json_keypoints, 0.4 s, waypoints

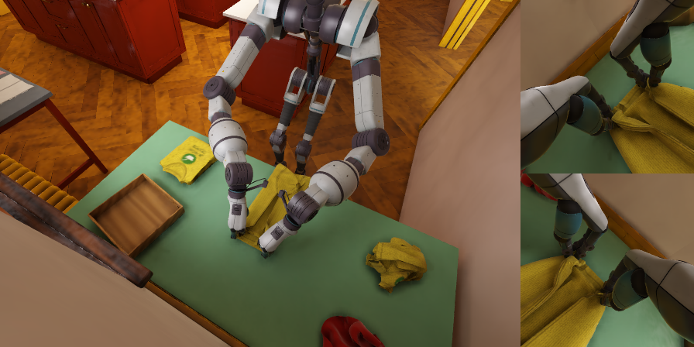R 918 115 25, 1 1 -100, 94 34 2, 0, tips 22 44 155, 30 63 155, 6 65 155. L 925 249 25, 1 0 -100, -94 34 -1, 0, tips 22 -49 154, 31 -68 156, 6 -59 152. Base. Camera 1232 350 974, -51 -26 -82, -48 88 2
{"right": {"points": [916.6, 113.7, 145.1, 908.8, 111.8, 24.9, 927.6, 118.5, 25.3], "thumb": [21.7, 44.1, 154.7], "index": [30.1, 63.1, 154.9], "middle": [6.1, 64.5, 154.7]}, "left": {"points": [923.9, 249.7, 144.7, 916.0, 252.7, 24.6, 934.8, 246.0, 24.8], "thumb": [21.5, -49.0, 153.9], "index": [30.8, -67.5, 155.9], "middle": [6.1, -59.1, 152.0]}, "base": [0.0, 0.0, 0.000]}

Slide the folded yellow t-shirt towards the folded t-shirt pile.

{"right": {"points": [902.3, 110.6, 181.8, 900.4, 110.0, 61.4, 919.2, 116.8, 62.8], "thumb": [23.6, 69.6, 145.6], "index": [29.0, 48.8, 148.6], "middle": [6.6, 57.9, 151.6]}, "left": {"points": [904.0, 254.8, 180.5, 901.7, 255.5, 60.1, 920.5, 248.7, 61.4], "thumb": [23.3, -71.2, 145.2], "index": [29.1, -49.8, 148.9], "middle": [6.6, -58.9, 151.4]}, "base": [-0.1, 0.0, 0.000]}
